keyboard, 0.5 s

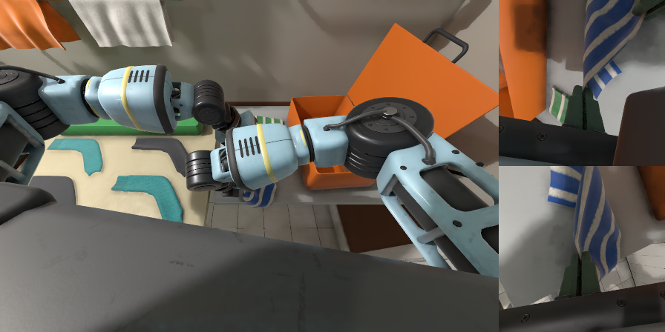R -9 475 234, 41 87 28, 91 -38 -14, 3. L 10 410 345, 47 86 17, -88 48 -1, 2. Base. Head 9 57. Camera 1308, 0 84 54, 100 0 0

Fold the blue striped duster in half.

R> d25 r42 w12 k6 q2 j5 x3 L> d18 r23 w20 k4 e2 j6 x2
